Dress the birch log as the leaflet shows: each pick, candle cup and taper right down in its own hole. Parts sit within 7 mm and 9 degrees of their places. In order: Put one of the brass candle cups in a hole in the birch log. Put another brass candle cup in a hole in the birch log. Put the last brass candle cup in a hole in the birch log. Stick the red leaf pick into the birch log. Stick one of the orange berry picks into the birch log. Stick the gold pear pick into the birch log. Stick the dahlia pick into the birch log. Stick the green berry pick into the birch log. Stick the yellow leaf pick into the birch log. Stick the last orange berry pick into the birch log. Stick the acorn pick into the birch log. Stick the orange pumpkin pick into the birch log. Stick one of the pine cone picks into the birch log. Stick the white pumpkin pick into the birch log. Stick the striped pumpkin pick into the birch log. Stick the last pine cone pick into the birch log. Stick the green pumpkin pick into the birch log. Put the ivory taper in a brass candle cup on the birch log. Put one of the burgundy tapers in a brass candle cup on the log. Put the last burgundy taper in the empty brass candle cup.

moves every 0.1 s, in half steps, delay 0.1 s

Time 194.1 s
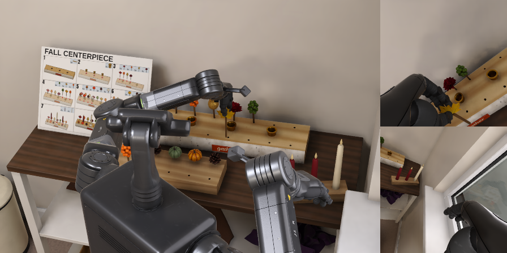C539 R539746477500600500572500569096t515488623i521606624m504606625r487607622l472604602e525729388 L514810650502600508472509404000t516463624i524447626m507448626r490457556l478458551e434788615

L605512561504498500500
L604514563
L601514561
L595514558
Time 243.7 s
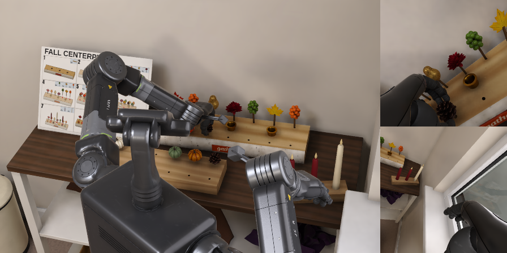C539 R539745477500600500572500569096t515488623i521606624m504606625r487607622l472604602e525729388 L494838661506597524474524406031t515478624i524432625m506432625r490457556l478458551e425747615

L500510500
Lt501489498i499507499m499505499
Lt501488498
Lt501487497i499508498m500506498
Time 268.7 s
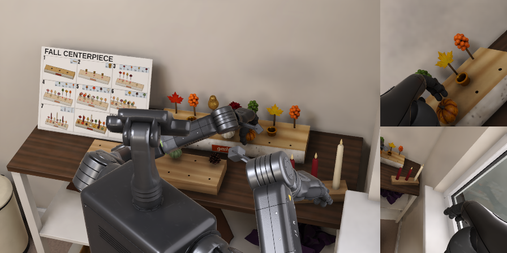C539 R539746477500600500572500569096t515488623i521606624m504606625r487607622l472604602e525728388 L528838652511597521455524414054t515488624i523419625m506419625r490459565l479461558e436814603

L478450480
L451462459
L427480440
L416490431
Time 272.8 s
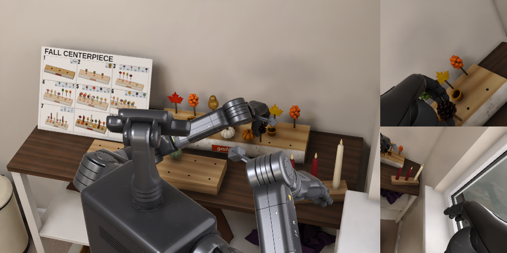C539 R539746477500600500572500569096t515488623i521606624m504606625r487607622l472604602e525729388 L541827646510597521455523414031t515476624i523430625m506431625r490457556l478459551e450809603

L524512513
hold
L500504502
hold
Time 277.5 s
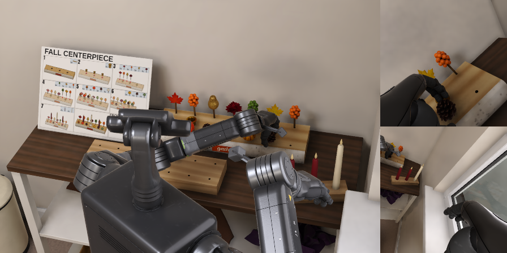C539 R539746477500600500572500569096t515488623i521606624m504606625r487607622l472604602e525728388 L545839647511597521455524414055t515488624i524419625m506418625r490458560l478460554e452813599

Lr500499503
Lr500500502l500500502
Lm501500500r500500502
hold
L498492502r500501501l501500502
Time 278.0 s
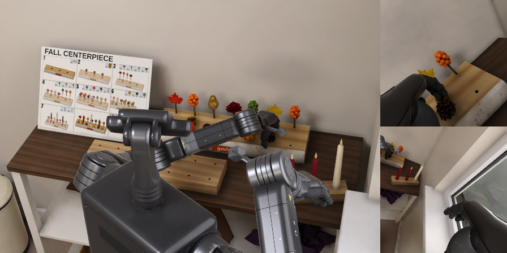C539 R539746477500600500572500569096t515488623i521606624m504606625r487607622l472604602e525728388 L545839647511597521455524414057t515489624i524418625m506417625r490459565l478460558e452813599

L498480502r500501501
L496462500
L490446499
L463444496e470486519
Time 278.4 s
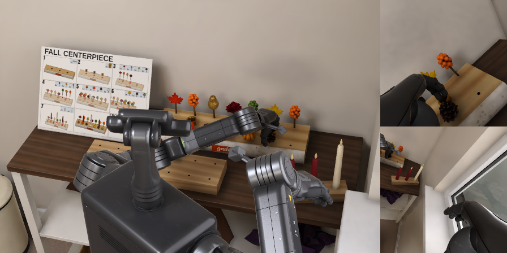C539 R539746477500600500572500569096t515488623i521606624m504606625r487607622l472604602e525728388 L544835647511597521455524414057t515489624i524418625m507417625r490460566l479460559e452812601

L424462490e432498522
L392484486e398512519
L377496483e383516513
L375500484e378510507
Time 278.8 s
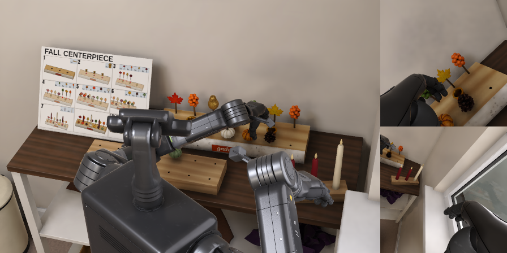C539 R539746477500600500572500569096t515488623i521606624m504606625r487607622l472604602e525729388 L530828646511597522456525414057t515489624i524418625m507417625r490460566l479460559e435813604

L373500484e373500500
L375502484e373490496
L375502484e368478490
L375504484e365464485
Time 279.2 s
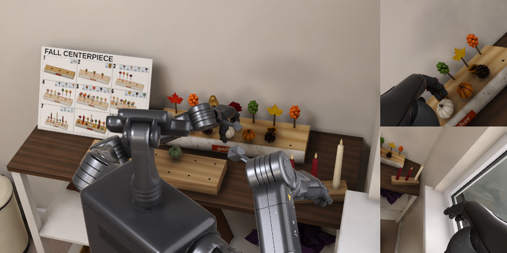C539 R539746477500600500572500569096t515488623i521606624m504606625r487607622l472604602e525729388 L506828643512597522456525414057t515489624i524418625m507417625r490460566l479460559e411812604

L373502484e361446479
L377504483e360424475
L379508483e366394473
L396514485e386374474
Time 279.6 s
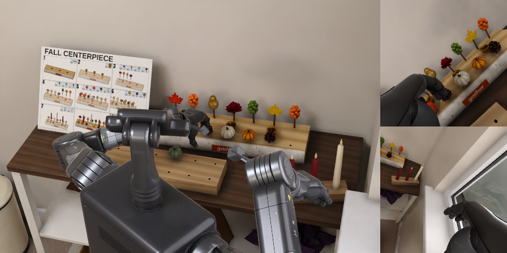C539 R539746477500600500572500569096t515488623i521606624m504606625r487607622l472604602e525728388 L482829640512597522456525414057t515489624i524418625m507417625r490460566l479460559e384798600

L418526489
L445532492
L472532497
L490524499
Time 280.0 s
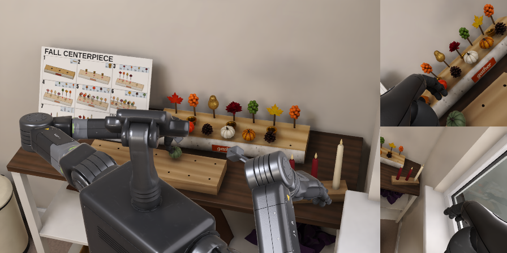C539 R539745477500600500572500569096t515488623i521606624m504606625r487607622l472604602e525728388 L466834638511597522455524414057t515489624i524418625m507417625r490460566l479460559e372778598

L498512500
hold
hold
L502500500
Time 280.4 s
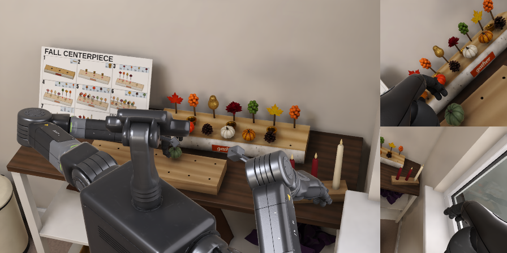C539 R539745477500600500572500569096t515488623i521606624m504606625r487607622l472604602e525728388 L466836638511597521455524414057t515489624i524418625m507417625r490460566l479460559e372778598

hold
hold
L504500502
L506500501
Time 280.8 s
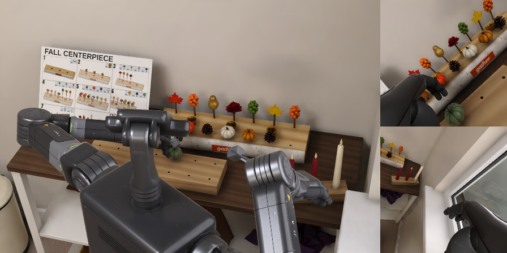C539 R539745477500600500572500569096t515488623i521606624m504606625r487607622l472604602e525728388 L466836638511597521455524414057t515489624i524418625m507417625r490460566l479460559e372778598

hold
hold
hold
L502512502t500494500i500505500m500505500
L502526504
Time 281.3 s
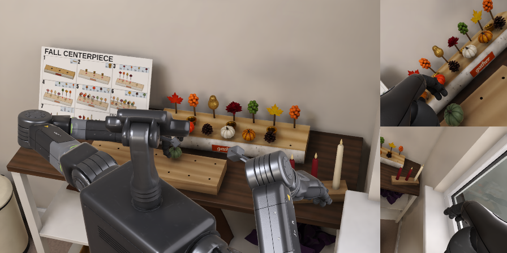C539 R539745477500600500572500569096t515488623i521606624m504606625r487607622l472604602e525728388 L466836638511597521455524414057t515489624i524418625m507417625r490460566l479460559e372780598

L502534504500498500500i500505500m500505500
L505530506t500496500i500505500m500505500
L504522504t500496500i500505500m500505500
L502514504i500505500m500505500
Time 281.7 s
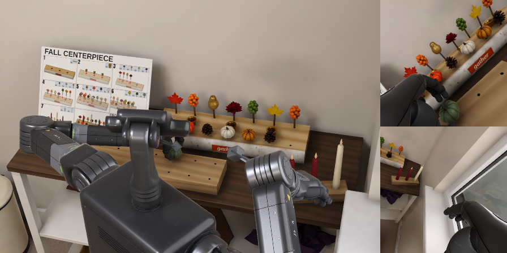C539 R539745477500600500572500569096t515488623i521606624m504606625r487607622l472604602e525728388 L466842638511597522456524413043t516482624i524425625m507424625r490460566l479460559e373786597

Lt499497500i500505500m500505500
L502504500t499500500i499500500m500501500
Lt500494499i499502499m500502499r500500499
Lt501488498i499504499m499505498r500500497l500500497
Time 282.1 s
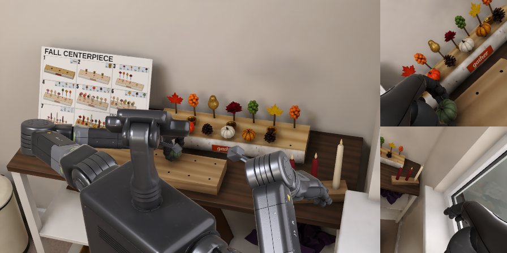C539 R539745477500600500572500569096t515488623i521606624m504606625r487607622l472604602e525728388 L466843639511597522456524414039t515481624i523427625m507426625r490460566l479460559e373787597

Lt502486498i500506499m499507498
L502498500i500506499r500500497
L502488500t501490498r500500497l501499498
L502474502t500492499m500506499l501499498
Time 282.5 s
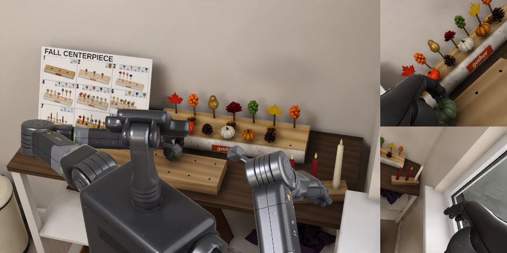C539 R539745477500600500572500569096t515488623i521606624m504606625r487607622l472604602e525728388 L466843638511597522456524413037t515479624i524427625m506427625r490460562l479460556e373787597

L502452502r500500497l501499498
L508438499r500500497l500500498
L537438490i499504500m500505499l500500498
L572450478
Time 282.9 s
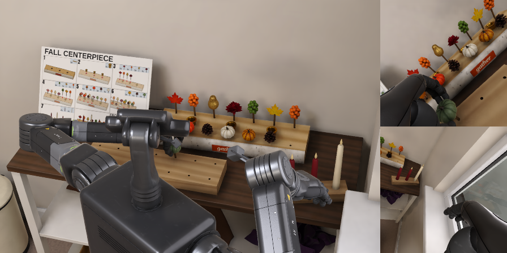C539 R539745477500600500572500569096t515488623i521606624m504606625r487607622l472604602e525728388 L467834638511597522456525414037t515480624i524429625m506428625r490460559l479459554e374784598

L603470468t501489498r500499498l500499498
L617484465t501490498
L621494466
L621494470r499499499e641570519
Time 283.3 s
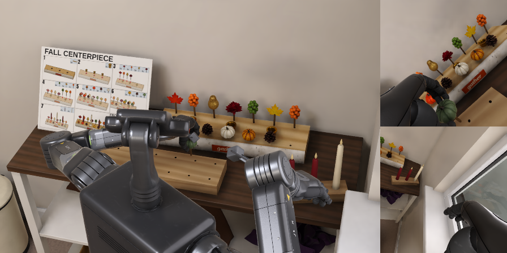C539 R539745477500600500572500569096t515488623i521606624m504606625r487607622l472604602e525728388 L488829631511597521456524413037t515480624i523428626m506427626r490459557l478458551e396809601

L625492480
L624492490
L625494502r500498499
L622496513t501489498i500505498
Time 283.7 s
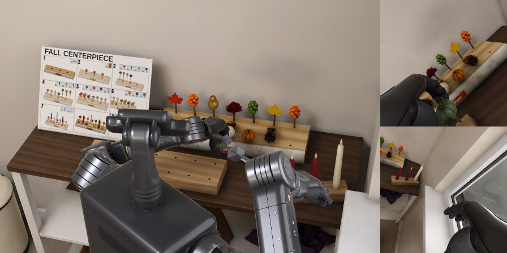C539 R539745477500600500572500569096t515488623i521606624m504606625r487607622l472604602e525728388 L509828628511597521456524413037t515480624i523428626m506427626r490459556l478458551e423817602

L621496525t501488498i500506499m500506498
L620496533t501486498i499507499m500507498
L617494539e604472494
L614496544t501485497i499508498m500508498
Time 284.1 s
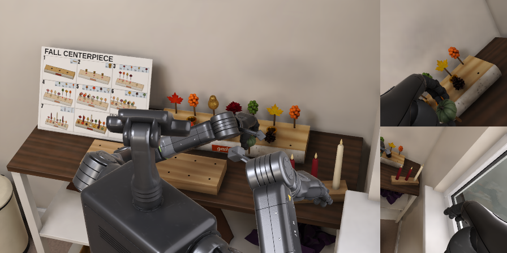C539 R539746477500600500572500569096t515488623i521606624m504606625r487607622l472604602e525728388 L533827632510597521456524413036t515479624i524428625m506428625r490457556l478458551e446814601

L608496546
L601498543
L587500537
L568506531502500498500
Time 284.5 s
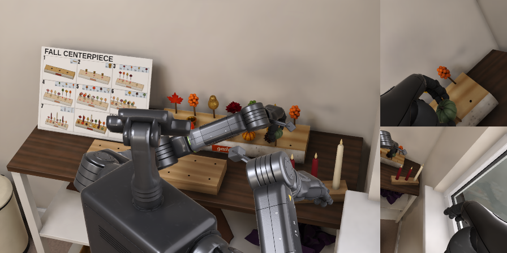C539 R539746477500600500572500569096t515488623i521606624m504606625r487607622l472604602e525728388 L553826639510597521456524413036t515480624i524429625m506428625r490457556l478458551e464807597

L543512521
L522512514
L505510509
Lt501489498i499505499m500505498
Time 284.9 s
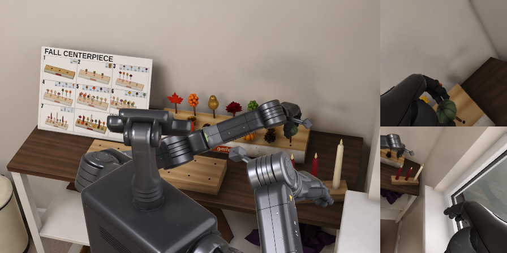C539 R540746477500600500572500569096t515488623i521606624m504606625r487607622l472604602e525728388 L562828642510597522456524414036t515480624i524429625m506428625r490457556l478458551e470804595

hold
Lm500505499
hold
hold
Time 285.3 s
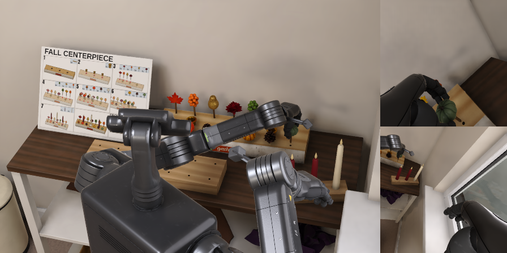C539 R539746477500600500572500569096t515488623i521606624m504606625r487607622l472604602e525728388 L562828643511597522456525414037t515480624i523429625m506428625r490457556l478458551e469804595

hold
L496500500
hold
hold
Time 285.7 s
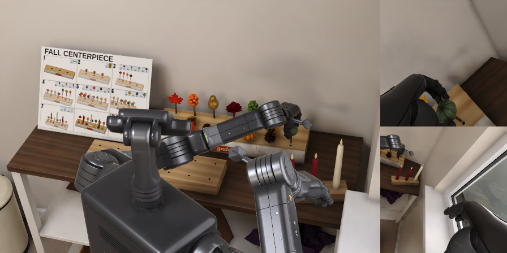C539 R539746477500600500572500569096t515488623i521606624m504606625r487607622l472604602e525728388 L561829643511597522456525414037t515480624i523429625m506428626r490457556l478458551e469805595

L498498502
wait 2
L498500502
L498504502
L498508502
L498510500
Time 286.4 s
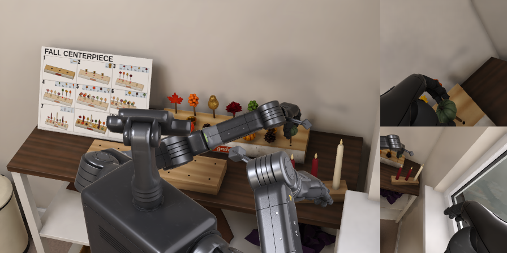C539 R539746477500600500572500569096t515488623i521606624m504606625r487607622l472604602e525728388 L561829643511597522456525414037t515480624i523429625m506428626r490457556l478458551e469805595

L500510500
L500510500
L498510502
L498512502
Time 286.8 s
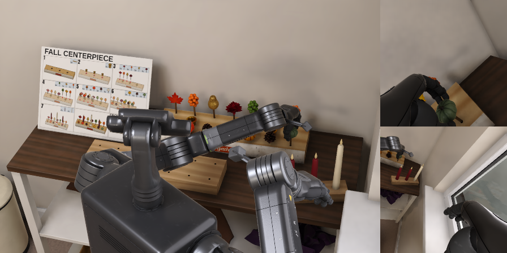C539 R539746477500600500572500569096t515488623i521606624m504606625r487607622l472604602e525728388 L561832643511597522456525414037t515480624i523429625m506428626r490457556l478458551e469806595

L498512502
L498510500
L498510500
L498510500
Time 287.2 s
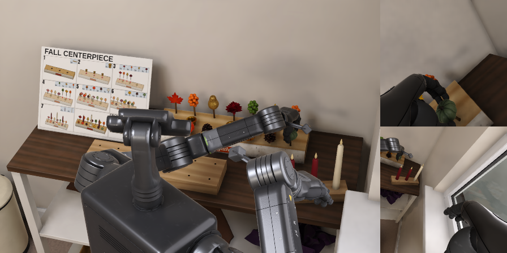C539 R539746477500600500572500569096t515488623i521606624m504606625r487607622l472604602e525728388 L561834643511597522456525414037t515480624i523429625m506428626r490457556l478458551e468807594

L498512502
L498512500
L498512500
L498512500
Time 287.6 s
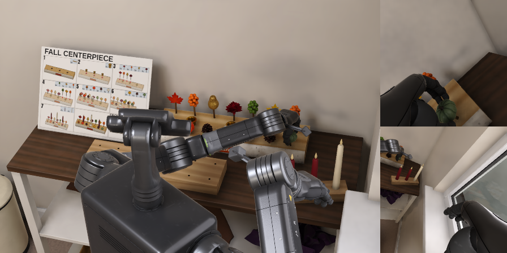C539 R539746477500600500572500569096t515488623i521606624m504606625r487607622l472604602e525728388 L561836643511597522456525414037t515480624i523429625m506428626r490457556l478458551e468808594

L498510502
L498512502
L498512500
L498512500
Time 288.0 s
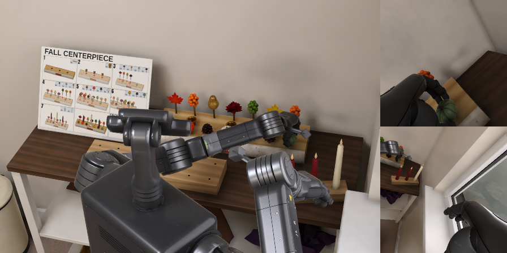C539 R539746477500600500572500569096t515488623i521606624m504606625r487607622l472604602e525728388 L561838643511597522456525414037t515480624i523429625m506428626r490457556l478458551e468808593

L498508502
hold
hold
Lt501491499i500504500m500505499
Lt500497500i500501500m500502500
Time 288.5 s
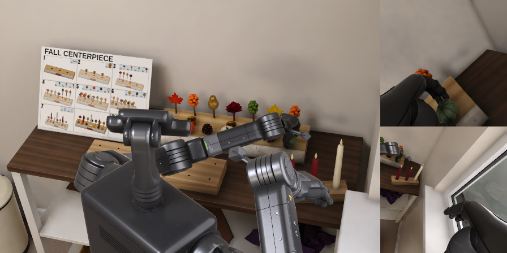C539 R539746477500600500572500569096t515488623i521606624m504606625r487607622l472604602e525728388 L561839643511597522456525414037t515480624i524428625m506427626r490457556l478458551e468809593

Lt500501500i500499500m500499500
Lt500501500m500499500
Lt500502500i500498500m500498500
Lt500502500i500498500m500498500
L500500500t500506500i500494500m500494500r500501501l500501501
Lt500505500r500501502l500502504
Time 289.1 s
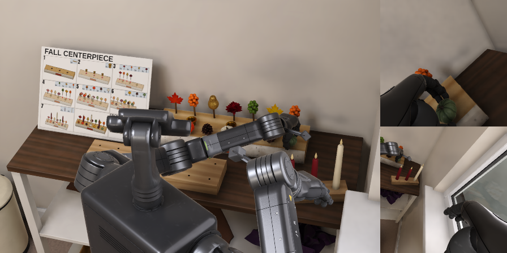C539 R539746477500600500572500569096t515488623i521606624m504606625r487607622l472604602e525728388 L561840643511597522456525414043t515482625i524425625m506425626r490457556l478458551e468809593

Lt500503500r500502506l500501503
Lm500499499r500501504l501501505
Ll501501504
L498498502r500502503l501501504
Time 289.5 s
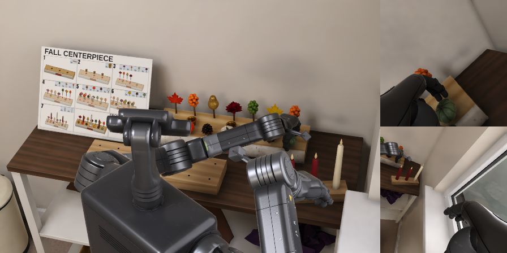C539 R539746477500600500572500569096t515488623i521606624m504606625r487607622l472604602e525728388 L561840643511597522456525414051t515486625i524421625m506420625r490459561l478460556e468809593

L498496502r500502503l500500502
L498488502r500501503l500500502
L498476500e499488510
L502456498r500499501
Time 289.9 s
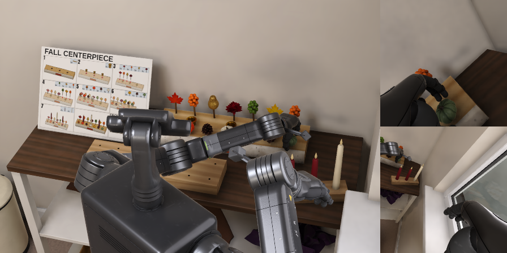C539 R539746477500600500572500569096t515488623i521606624m504606625r487607622l472604602e525728388 L561838643511597522456525414051t515487625i524421625m506420625r490461564l478461559e468808594

L505442491498502500500r500499501
L521434470496506502500r500499501
L536434448494508503500
L549436430494510505500r500500501
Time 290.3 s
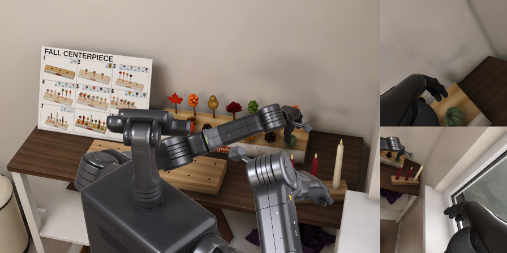C539 R539746477500600500572500569096t515488623i521606624m504606625r487607622l472604602e525728388 L564828639511597520454523414051t515487625i524421625m506420625r490460565l479461560e472803594

L552440426492512505500
L554442422492512505500
L554444422492512505500
L552442424492512505500e551450472
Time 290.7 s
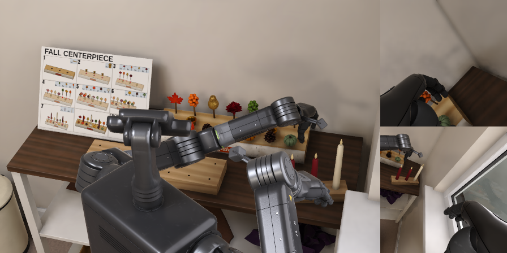C539 R540746477500600500572500569096t515488623i521606624m504606625r487607622l472604602e525728388 L574817624509598516447518417051t515487625i524421625m506420625r490460566l479461560e482796589

L552444424492512505500e546434479
L550444426492512505500e540420483
L550446428492512503500e538414480
L543454437494510503500e534422476
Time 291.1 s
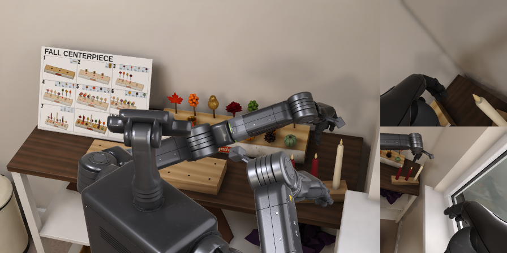C539 R540746477500600500572500569096t515488623i521606624m504606625r487607622l472604602e525728388 L584806609507599510440512421051t515487625i524421625m506420625r490460566l479461560e490782585

L536462448494508503500e527432473
L524476463496506502500e520454478
L515486476496504500500e514474482
L507496487e507490491
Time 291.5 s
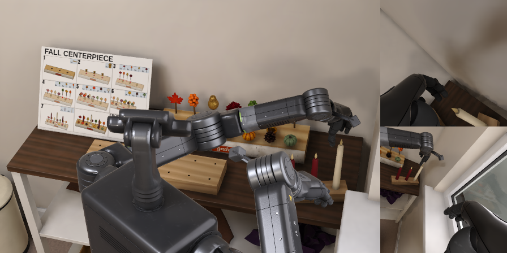C539 R540746477500600500572500569096t515488623i521606624m504606625r487607622l472604602e525728388 L590800599505600507436509424051t515487625i524421625m506420625r490460566l479461560e494772580

hold
hold
L498498502
hold
